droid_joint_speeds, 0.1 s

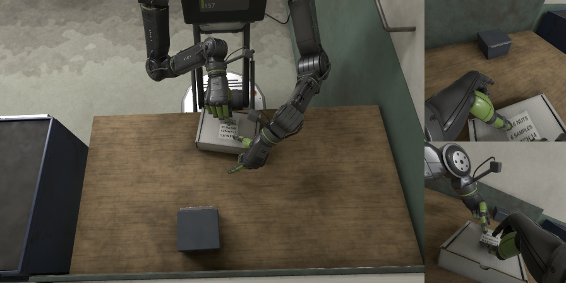R joints 24 8 -52 128 -25 -90 61, 455 2 942, 50 22 -84, 87 -19 46, 12, tips 15 26 125, 16 63 125, 6 43 73, -10 41 64, -22 39 58. L joints 49 15 -34 80 57 -76 39, 567 12 905, -30 -57 -77, -95 20 22, 69, tips 18 13 123, 15 -100 126, 7 -43 75, -10 -40 66, -22 -39 60. Torso joints 394. Base. Camera 888 -31 1774, -39 -3 -92, 2 100 -4

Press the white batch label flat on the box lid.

[0.11, -0.10, 0.05, 0.05, 0.06, -0.17, -0.11, 0.91, 0.000, 0.000, 0.000, 0.000, 0.000, 0.000, 0.000, 0.000, 0.000, 0.000, -0.001, 0.010, 0.000, 0.000, 0.000, 0.00, 0.00, 0.00, 0.00, 0.00, 0.00, 0.00, 0.43, 0.000, -0.015, 0.004, 0.000, 0.000, 0.000, 0.000, 0.000, 0.000, 0.000, 0.000, 0.000, 0.000, 0.000, 0.000, 0.000, 0.000, 0.000, 0.00]
